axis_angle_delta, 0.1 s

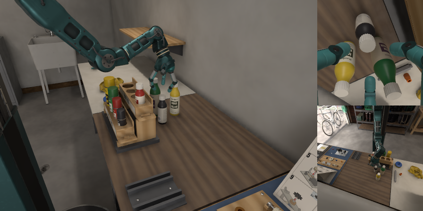R 544 179 207, -6 14 -99, -61 78 15, 64, tips 0 -41 152, 35 20 152, -35 20 152. Base. Camera 269 -741 619, 24 85 -47, 96 -27 -1

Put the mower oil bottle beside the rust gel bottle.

position: -0.1 0.0 -0.5; rotation: 0.47 -0.27 -0.84 0.3; gripper: 6.4; thumb: 0.0 0.0 0.0; index: 0.0 -0.1 0.0; middle: 0.0 0.0 0.0
